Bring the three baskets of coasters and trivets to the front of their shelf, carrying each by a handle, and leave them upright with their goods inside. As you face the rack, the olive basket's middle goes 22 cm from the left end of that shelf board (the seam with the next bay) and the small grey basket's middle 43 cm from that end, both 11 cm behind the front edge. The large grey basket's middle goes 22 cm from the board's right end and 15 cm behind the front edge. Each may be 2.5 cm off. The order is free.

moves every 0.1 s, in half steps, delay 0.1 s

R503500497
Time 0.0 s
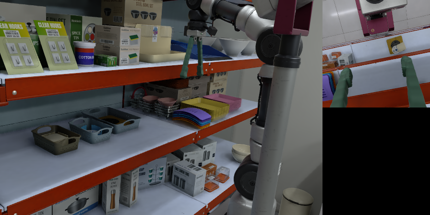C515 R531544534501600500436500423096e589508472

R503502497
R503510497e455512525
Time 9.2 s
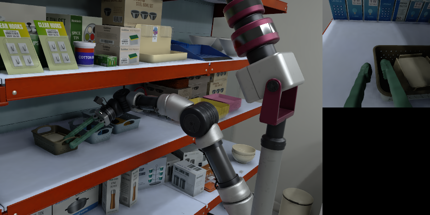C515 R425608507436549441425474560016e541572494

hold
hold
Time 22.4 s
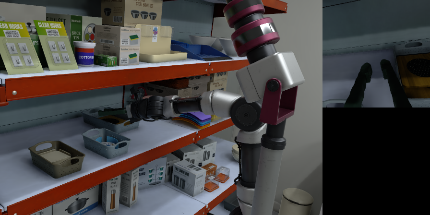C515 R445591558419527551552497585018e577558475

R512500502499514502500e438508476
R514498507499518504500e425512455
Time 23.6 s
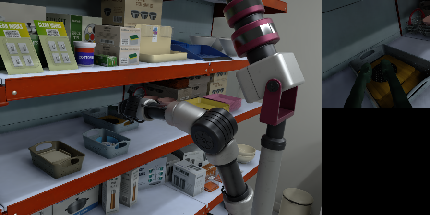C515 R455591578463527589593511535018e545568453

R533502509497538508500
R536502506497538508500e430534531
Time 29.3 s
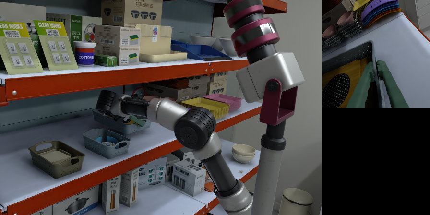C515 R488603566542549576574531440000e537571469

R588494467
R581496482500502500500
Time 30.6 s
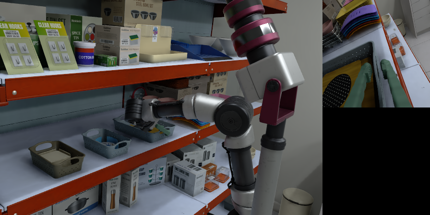C515 R511607560542550576575529440018e563561469

R508446482515496486500
R518432472519494483500
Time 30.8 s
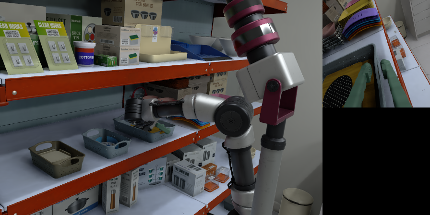C515 R511605560543547577576528441018e563561468

R540442457515494486500
R562462443510498491500
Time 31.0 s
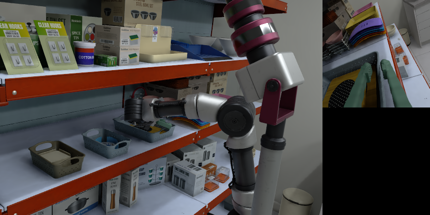C515 R512597557544538581579527445018e566560468

R569478443
R560490449
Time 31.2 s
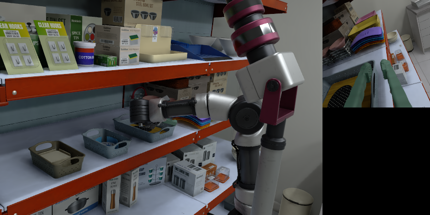C515 R518593552543534584581527447018e575559470

R545496463
R530498475
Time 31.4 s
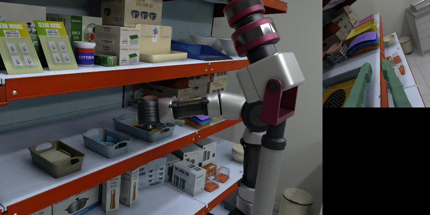C515 R525592547543533584581527448018e583558474

hold
hold
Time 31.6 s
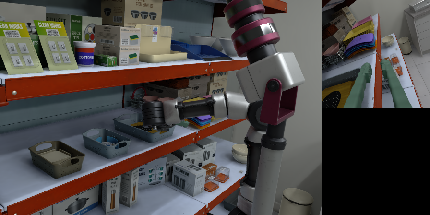C515 R528592544544533584581527447018e586558476

R504500495
R504500495500500500500
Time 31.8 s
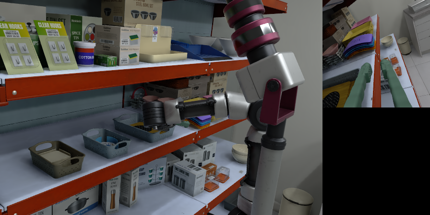C515 R528592544544533583581526447018e586558476

hold
hold
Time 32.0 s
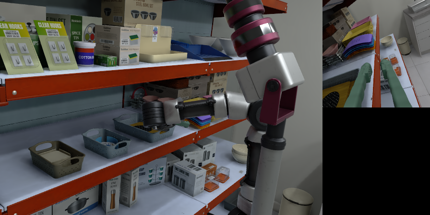C515 R528592544544533583581526447018e586558476

hold
hold
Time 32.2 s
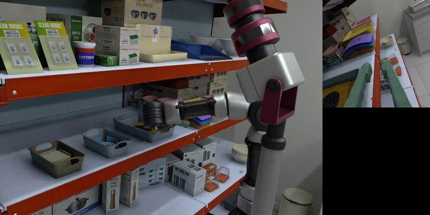C515 R528592544544533583581526447018e586558476

hold
hold
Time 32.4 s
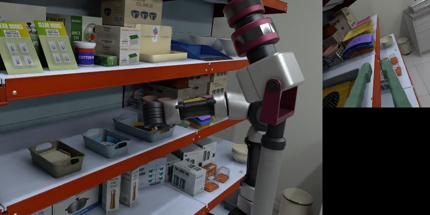C515 R528592544544533583581526447018e586558476

hold
hold
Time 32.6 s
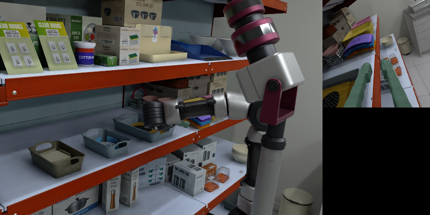C515 R528592544544533583581526447018e586558476

hold
hold
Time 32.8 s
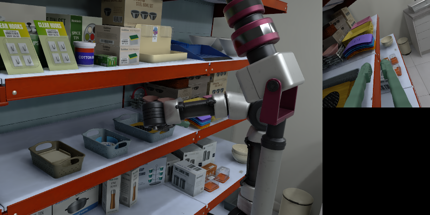C515 R528592544544533583581526447018e586558476

done
